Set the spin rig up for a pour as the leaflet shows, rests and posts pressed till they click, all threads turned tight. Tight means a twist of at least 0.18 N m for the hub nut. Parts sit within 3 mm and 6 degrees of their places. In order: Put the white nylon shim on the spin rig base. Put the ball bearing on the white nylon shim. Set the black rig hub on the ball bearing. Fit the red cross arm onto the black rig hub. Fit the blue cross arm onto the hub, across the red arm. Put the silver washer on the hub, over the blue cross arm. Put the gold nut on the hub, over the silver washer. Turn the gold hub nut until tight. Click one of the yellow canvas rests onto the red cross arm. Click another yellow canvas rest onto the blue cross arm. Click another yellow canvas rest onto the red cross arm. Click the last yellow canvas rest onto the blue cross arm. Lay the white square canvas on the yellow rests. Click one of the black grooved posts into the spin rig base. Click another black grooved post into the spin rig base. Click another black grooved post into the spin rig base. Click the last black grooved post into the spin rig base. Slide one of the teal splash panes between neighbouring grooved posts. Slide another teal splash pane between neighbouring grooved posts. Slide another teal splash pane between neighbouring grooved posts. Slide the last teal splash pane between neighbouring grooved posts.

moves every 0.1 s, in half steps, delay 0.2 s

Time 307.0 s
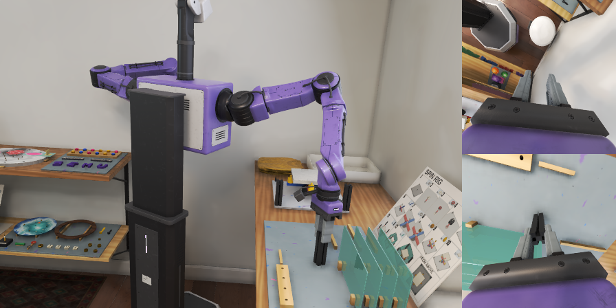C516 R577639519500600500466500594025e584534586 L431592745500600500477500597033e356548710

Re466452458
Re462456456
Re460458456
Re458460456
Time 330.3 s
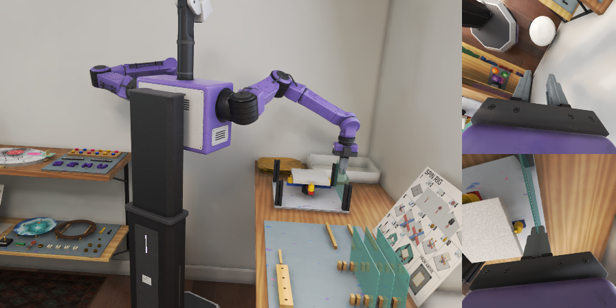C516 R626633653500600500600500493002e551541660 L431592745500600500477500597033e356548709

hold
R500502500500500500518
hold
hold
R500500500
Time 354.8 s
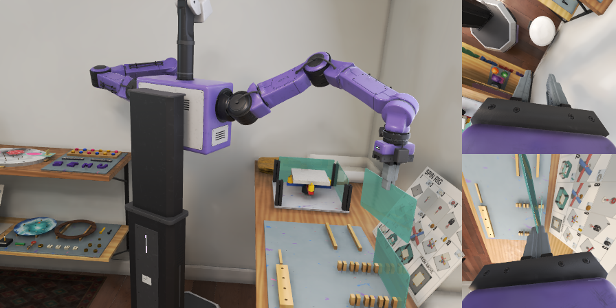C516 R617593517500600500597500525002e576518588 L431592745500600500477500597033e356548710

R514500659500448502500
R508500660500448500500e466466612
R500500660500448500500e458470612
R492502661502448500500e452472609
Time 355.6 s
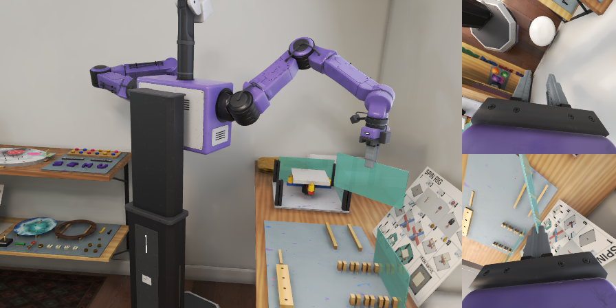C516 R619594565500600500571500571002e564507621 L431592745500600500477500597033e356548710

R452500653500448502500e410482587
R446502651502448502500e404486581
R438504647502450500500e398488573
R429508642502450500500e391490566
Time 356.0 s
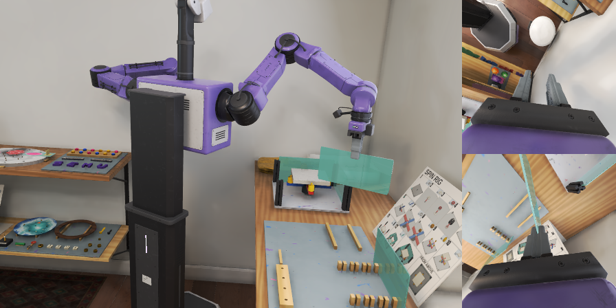C516 R612593587500600499550500587002e551504634 L431592745500600500477500597033e356548710

R421512636500450500500e387494558
R417516629500450502500e386488540
R418524612500454502500e399480513
R427528594502460502500e419472490
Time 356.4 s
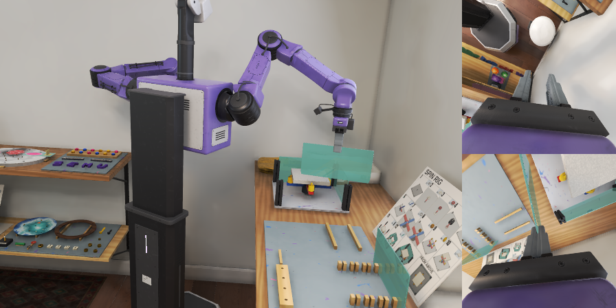C516 R601595608501600500526500597002e534503644 L431592745500600500477500597033e356548710

R445532565502472502500e449472479
R464530540502482500500e475478477
R481522521
hold
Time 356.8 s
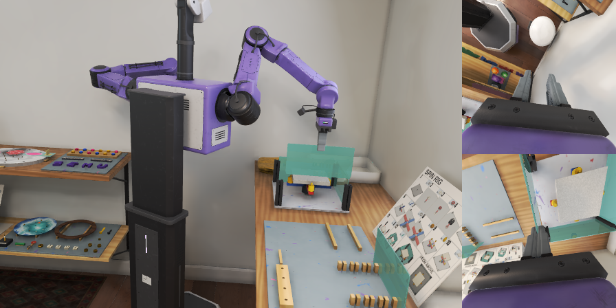C516 R592599620500600500509500600002e525500643 L431592745500600500477500597033e356548710

hold
hold
hold
hold
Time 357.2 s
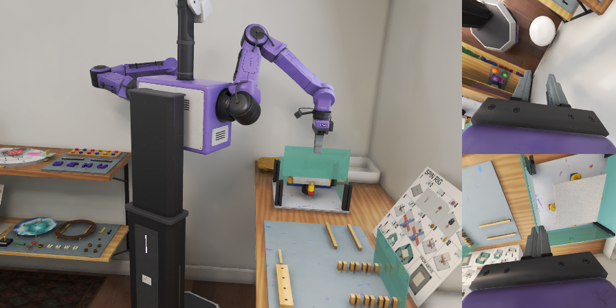C516 R590601621500600500507500600002e523499641 L431592745500600500477500597033e356548710

hold
R500510500500498502500
R500520500
R500528500
R500528500
R500524500
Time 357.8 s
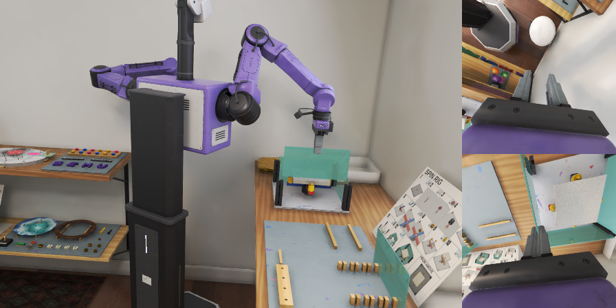C516 R590603621500600500506500600002e525499641 L431592745500600500477500597033e356548709

R498520500
R500518500
R500518500
R500516500
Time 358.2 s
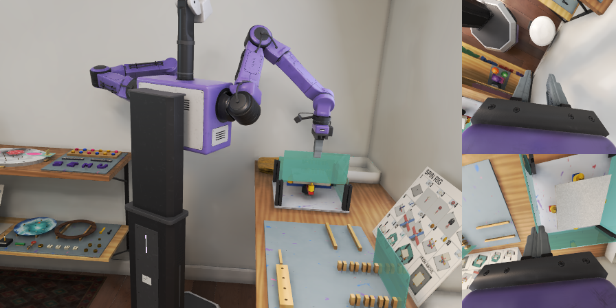C516 R590606621499600500506500600002e528500642 L431592745500600500477500597033e356548709

R500514500
hold
hold
R500502500
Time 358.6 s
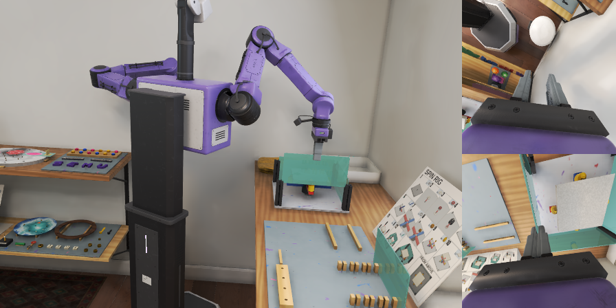C516 R590609621499600500506500600002e529500642 L431592745500600500477500597033e356548710

hold
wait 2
R500512500
R500526500
R498544500
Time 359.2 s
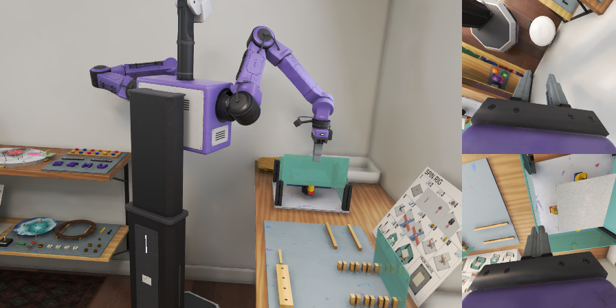C516 R590610621499600500506500600002e530500642 L431592745500600500477500597033e356548710

R498558500e540520508
R498568500
R498572500
R498572500
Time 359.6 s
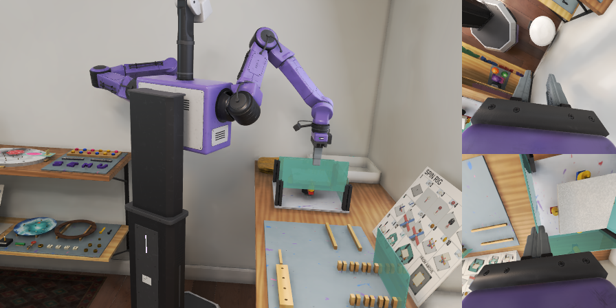C516 R590615621500600500506500600002e533502642 L431592745500600500477500597033e356548710

R498570498
R498560498
R498546498
R498532500
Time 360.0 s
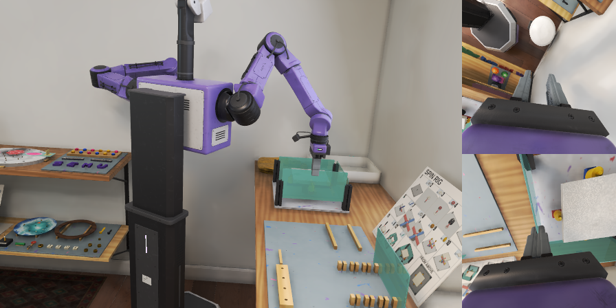C516 R590627621500600500506500600002e544507643 L431592745500600500477500597033e356548709

R498522500
R498514500
hold
hold
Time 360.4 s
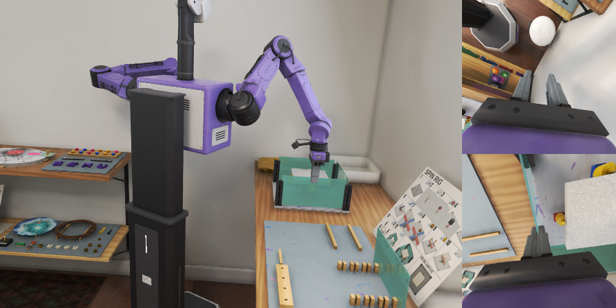C516 R590632621500600500506500600002e547508642 L431592745500600500477500597033e356548709

hold
hold
R498506500500500500518
hold
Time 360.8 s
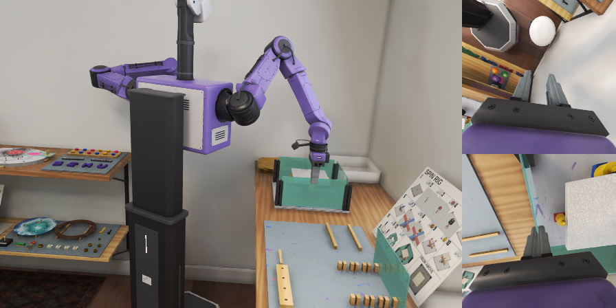C516 R590632621500600500506500600002e547508642 L431592745500600500477500597033e356548710

hold
hold
R500490500
R500476500e478494509
R500454500
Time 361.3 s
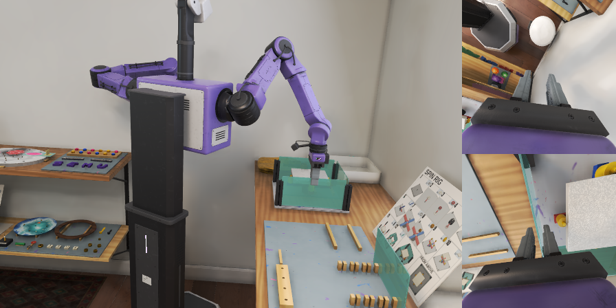C516 R590633621500600500506500600020e548509642 L431592745500600500477500597033e356548710

R500432500
R500424500
R500432500
R500452498
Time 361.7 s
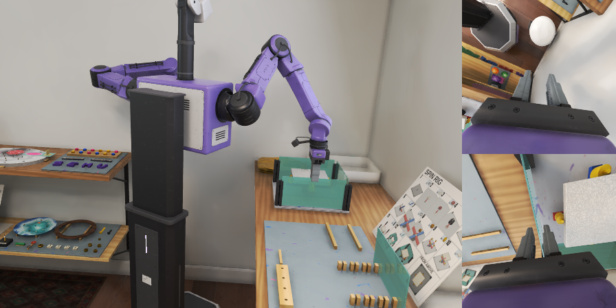C516 R590627621500600500506500600020e541505643 L431592745500600500477500597033e356548710

hold
hold
hold
hold
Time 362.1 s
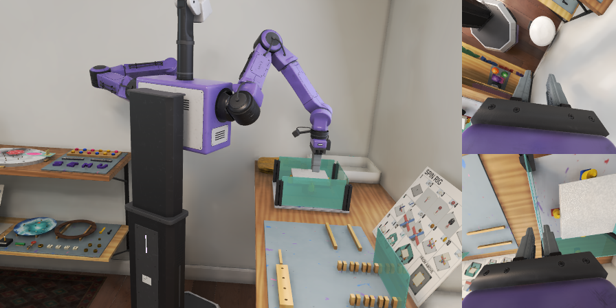C516 R590619621500600500506500600020e536503642 L431592745500600500477500597033e356548710

hold
B499500499
B492500489
B479501472
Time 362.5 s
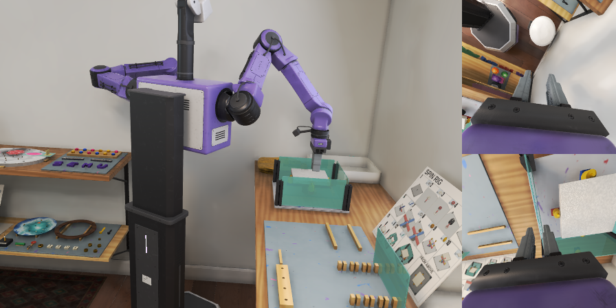C516 R590619621500600500506500600020e536503642 L431592745500600500477500597033e356548709

R498500494 L500498496 B467501456
L499494488 B464502452
B470501462
L500500500 B484500479
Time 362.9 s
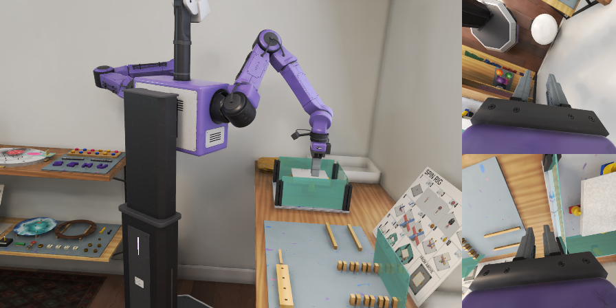C516 R584619599500600500516500599020e533503625 L438592738500600500487500599033e360548710

L503506512
R505502518
hold
hold
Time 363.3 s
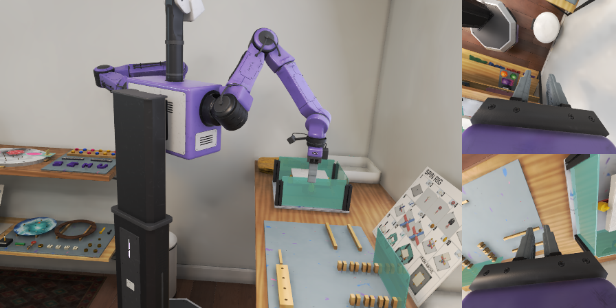C516 R581619590500600501520499598020e531503618 L440592735500600500490500600033e361548710

R497498490
hold
hold
hold
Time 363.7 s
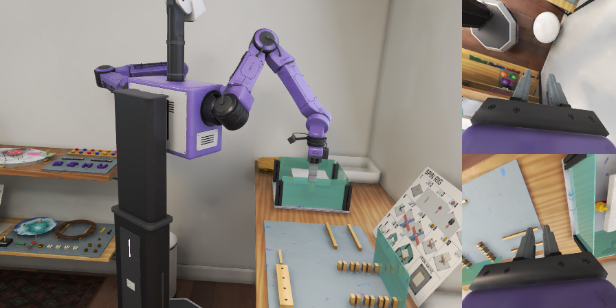C516 R581619590500600500520500598020e531503619 L440591734500600500490500600033e361548710

hold
hold
L498498496
hold
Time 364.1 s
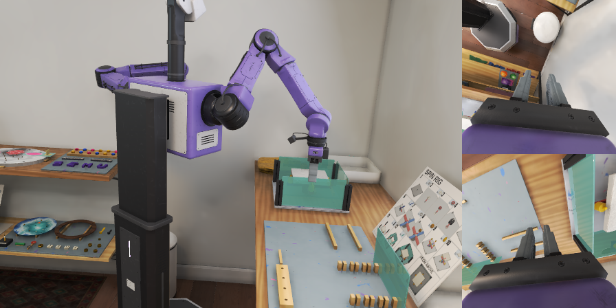C516 R581619591500600500520500598020e531503619 L440592735500600500490500600033e361548710

hold
R507494490500506500503
R515488473500512500500
R531482442500524500500
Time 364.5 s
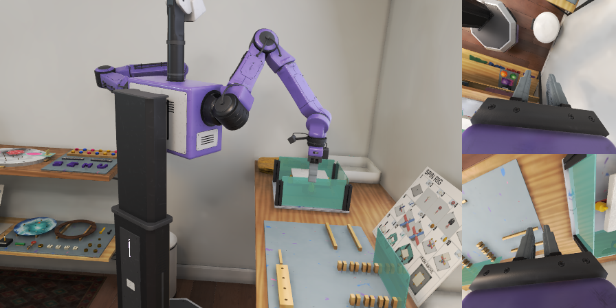C516 R581619591500600500520500598020e531503619 L440592735500600500490500600033e361548710

R546482415500536500500
R557486395500544500500e568514460
R562490383500550500500e576522454
R561494375498552500500e579526450
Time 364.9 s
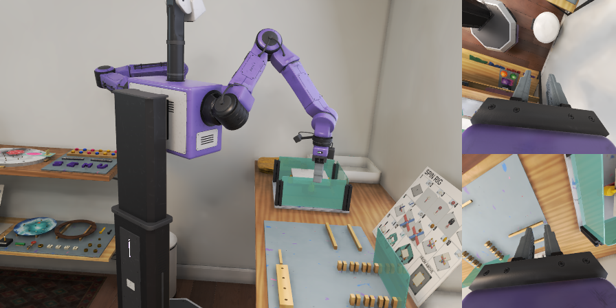C516 R587616581500600501535499594023e537503615 L440592735500600500490500600033e361548710

R559494373498554500500e579530442
R557496369498554500500e577530436
R555496369498554498500e573534432
R553498367498554498500e568536426
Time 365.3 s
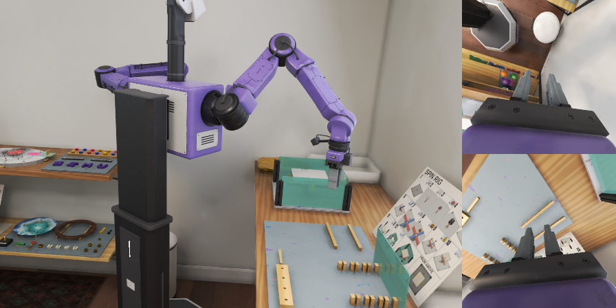C516 R595615565500600501556500583023e546506609 L440592735500600500490500600033e361548710

R549500367498554498500e564538423
R547500367500554498500e560542419
R545500365500554498500
R543502366500554498500
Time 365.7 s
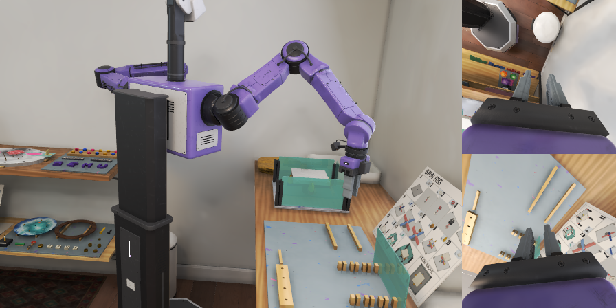C516 R604615543500600500579500561023e559513595 L440592735500600500490500600033e361548710

R541502364498554500500
R537504364498554500500
R535506362498552500500
R531510362498552498500
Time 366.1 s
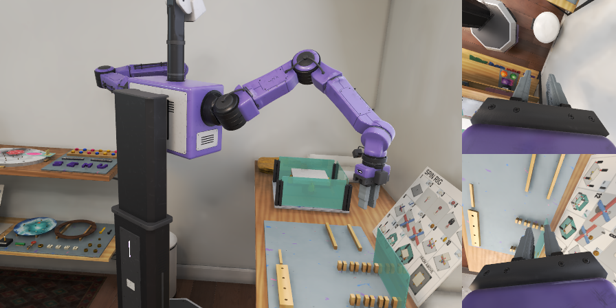C516 R610615525500600500592500540023e565518585 L440592735500600500490500600033e361548710

R529514364500552498500
R523518375500550498500
R520522391500544498500
R514524419498532498500
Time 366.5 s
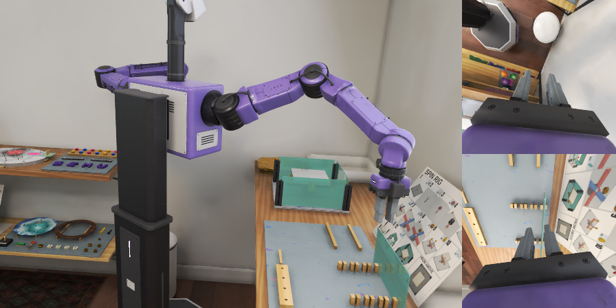C516 R616617502500600500599500510023e570529564 L440592735500600500490500600033e361548710

R509524445498522498500
R507518472
hold
hold
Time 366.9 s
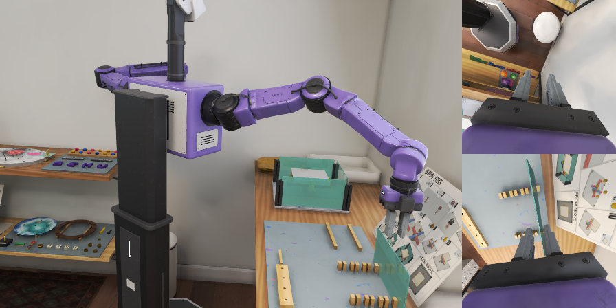C516 R618620492500600500600500496023e570536555 L440592735500600500490500600033e361548710

hold
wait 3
R500510500
R500522500
R500542498
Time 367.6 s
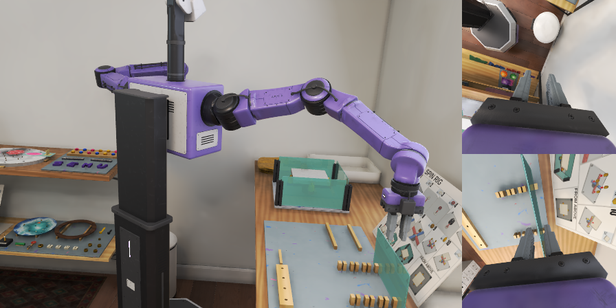C516 R618621491500600500600500494023e570537554 L440592735500600500490500600033e361548710

R500556498502500500500
R500558498e503536488
R500550500e503532490
R500538500
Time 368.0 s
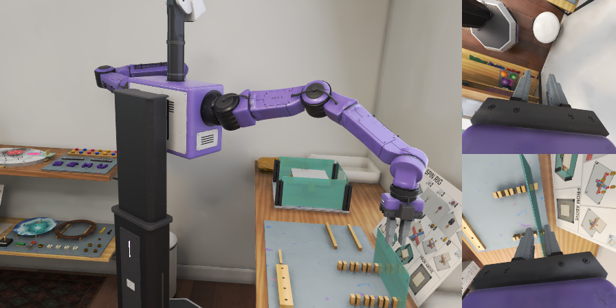C516 R618626491500600500600500494023e570540552 L440592735500600500490500600033e361548710

R500528500
hold
R500508500
hold
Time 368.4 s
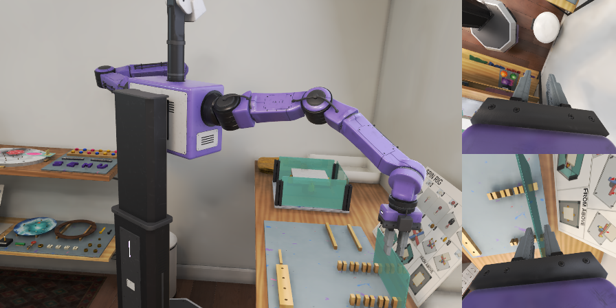C516 R618633491500600501600500494023e570545551 L440592735500600500490500600033e361548710

hold
hold
hold
R500498500500500500477 L500500500
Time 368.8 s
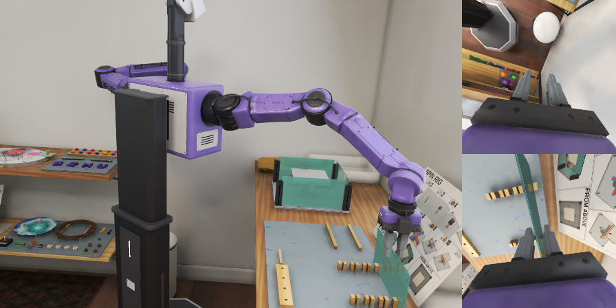C516 R618634490500600500600500494023e570545551 L440592735500600500490500600033e361548710

hold
hold
hold
R500490500
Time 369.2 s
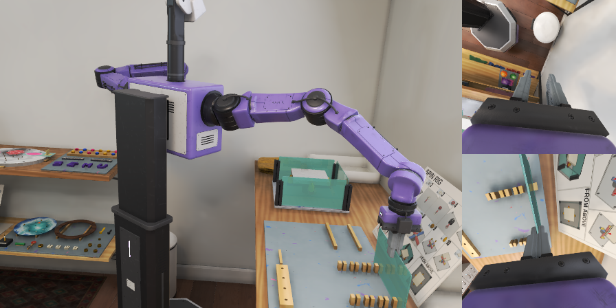C516 R618634490500600500600500495002e570545551 L440592735500600500490500600033e361548710

R500474500
R500448500
R500420500
R500392500
R500368500500500500500
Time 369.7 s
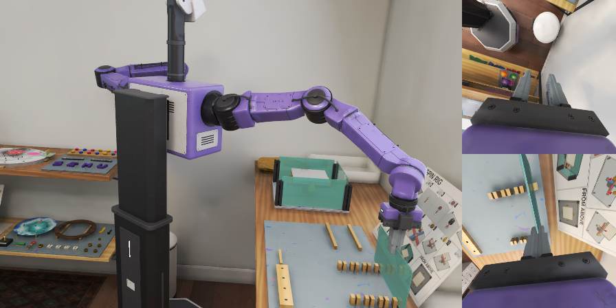C516 R618628490500600500600500495002e570542552 L440592735500600500490500600033e361548710

R498350502
R498340504500498502500
R505344520500490500500
R516356543500478500500e486438537
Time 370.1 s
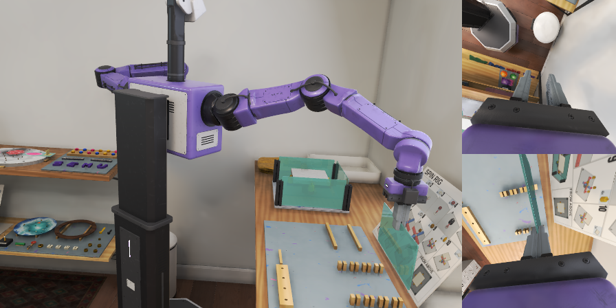C516 R618611491500600500600500495002e569535554 L440592735500600500490500600033e361548710

R526380571500464500500
R533406594498454502500
R536434608500448502500
R536454616500446502500
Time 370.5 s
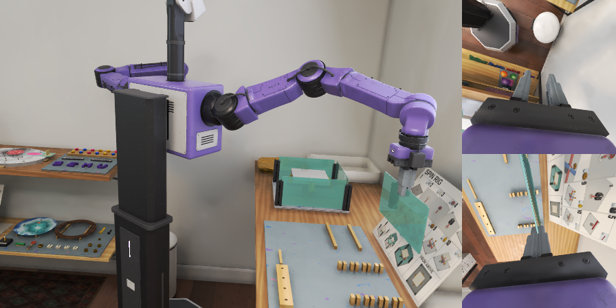C516 R621588499501600500600499509002e566523562 L440592735500600500490500600033e361548710

R532472618500444500500
R528480619500444500500e492474581
R522488621500444500500e490478581
R518492621500444500500e488480579
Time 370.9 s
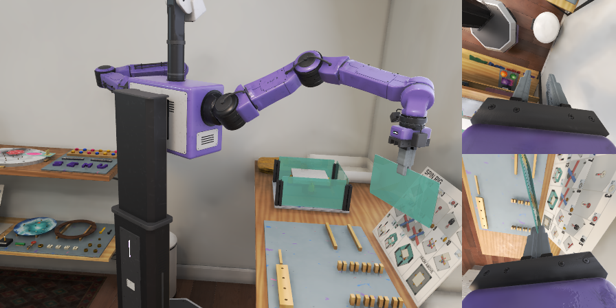C516 R626582514500600500594500534002e565518570 L440592735500600500490500600033e361548710

R515496623502444500500e484482577
R512498622502444500500
R506498622502444500500
R502498622500444502500
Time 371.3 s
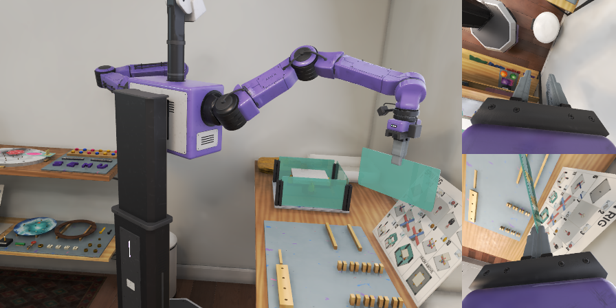C516 R629581535500600500578500563002e563514586 L440592735500600500490500600033e361548710

R498498622500444502500
R494498622500444500500
R490498623500446500500e464486570
R486498621500446500500e462488568
